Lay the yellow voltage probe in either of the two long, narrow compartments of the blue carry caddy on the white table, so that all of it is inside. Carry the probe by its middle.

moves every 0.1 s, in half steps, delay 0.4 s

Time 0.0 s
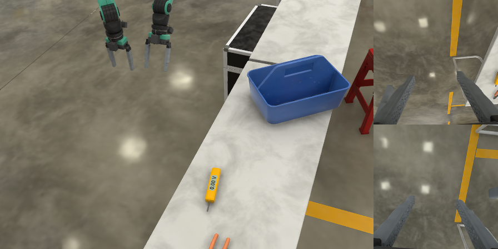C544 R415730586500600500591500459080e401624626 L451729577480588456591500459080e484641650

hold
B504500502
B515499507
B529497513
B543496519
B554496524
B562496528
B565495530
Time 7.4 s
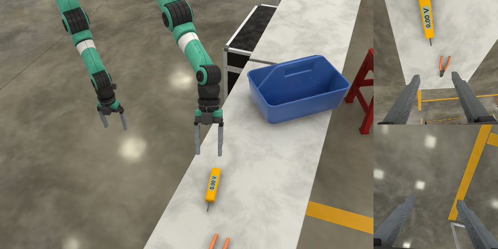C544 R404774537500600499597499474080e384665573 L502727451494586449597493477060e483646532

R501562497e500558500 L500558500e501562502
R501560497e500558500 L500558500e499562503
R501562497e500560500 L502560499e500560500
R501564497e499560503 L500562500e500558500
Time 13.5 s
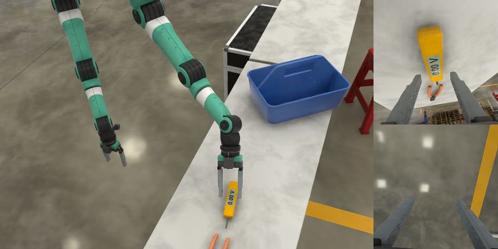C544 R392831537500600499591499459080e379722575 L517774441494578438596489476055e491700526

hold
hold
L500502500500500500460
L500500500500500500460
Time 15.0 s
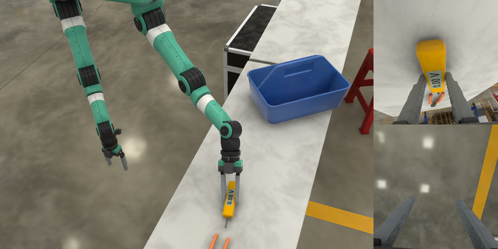C544 R392836536500600500591500459080e378731577 L517779441494578438596489476035e490710527

R500436500e503436494 L500436500e499446503
R499438503e501440497 L500440500e500442500
R499440503e500442500 L500444500e502440499
R499442503e499444503 L500444500e501438497
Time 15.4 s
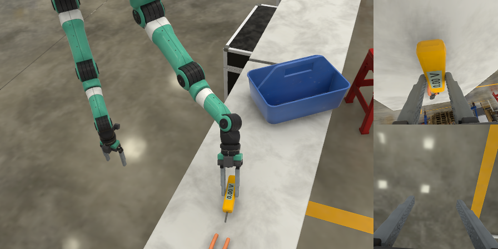C544 R392827536500600501591501459080e378724577 L517769441494578438596488476035e489704528

R499450503e498448508 L502450499e503430494
R499464503e501452497 L502464499e505440493
hold
hold
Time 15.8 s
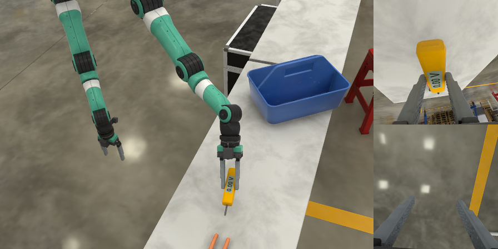C544 R392817536500600501591501459080e378714577 L517759441494578438596488476035e489695528

hold
hold
L521498505500492500500
L543496513501482502500
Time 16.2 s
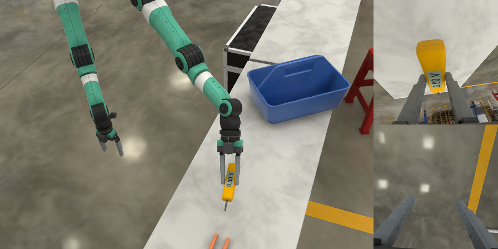C544 R392811537500600500591500459080e378706577 L517753441494578438596489476035e490685527

L574496524501468502500
L597494532501460502500
L610494540499454503500
L616492547499452503500
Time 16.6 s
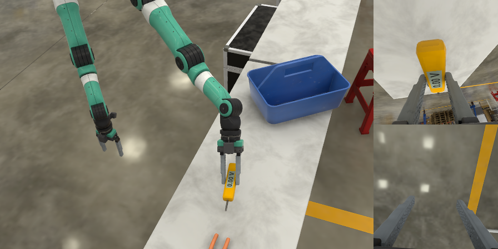C544 R392811536500600500591500459080e378706577 L519753441495578438597489478035e490685527

L617492553499450503500
L615492558500450500500
L613490562500450500500
L609490568499452503500
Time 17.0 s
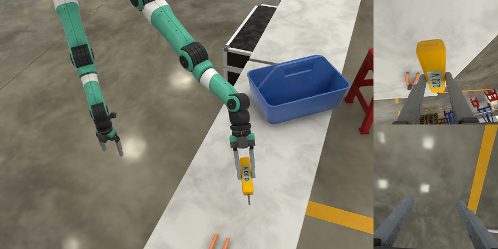C544 R392811536500600500591500459080e378706577 L534753447508578438600490500035e493685530

L608490574499452503500
L605490577499450503500
L601490582498450501500
L596490585498450501500
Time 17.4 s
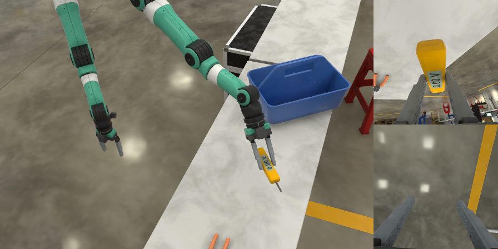C544 R392811536500600500591500459080e378706577 L553751456524578443596491528035e498685534

L592488591498452501500
L590488595498452501500
L587488598498450501500
L582488601498450501500
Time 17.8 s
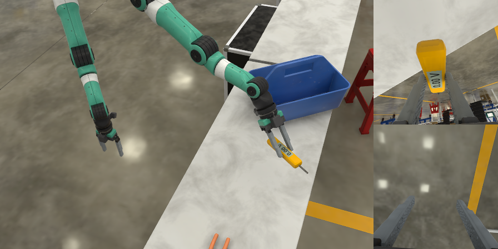C544 R392811536500600500591500459080e378706577 L570750469538578451584493554035e503684538

L579488605498450501500
L573486606498452501500
L569488611498452501500
L562488614498450501500
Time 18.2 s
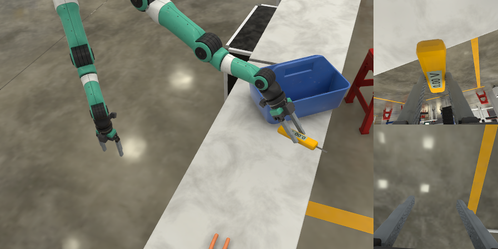C544 R392811536500600500591500459080e378706577 L585748485549578462566495575035e506685543

L556488617498450501500
L552486617498450501500
L548486619498452501500
L543488622498452501500
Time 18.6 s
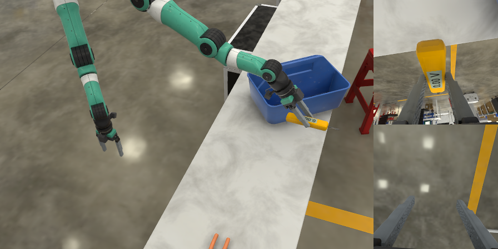C544 R392811536500600500591500459080e378706577 L597746503557578476542497590035e510683547

L535492624499452498500
L530494627499450498500
L526498632499452498500
L525500634498456496500
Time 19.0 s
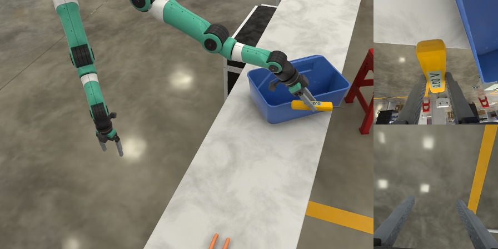C544 R392811536500600500591500459080e378706577 L606744523561579492515498599035e514682552

L520502621499466498500
L514504597498478501500
L509500559
hold
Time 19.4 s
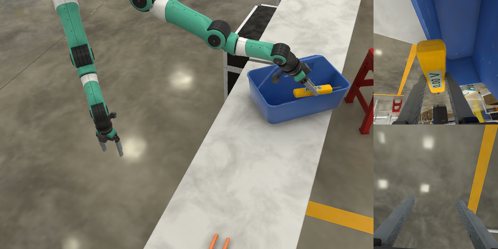C544 R392811536500600500591500459080e378706577 L611743544562578508488499599035e517681558

hold
hold
L500500500
hold
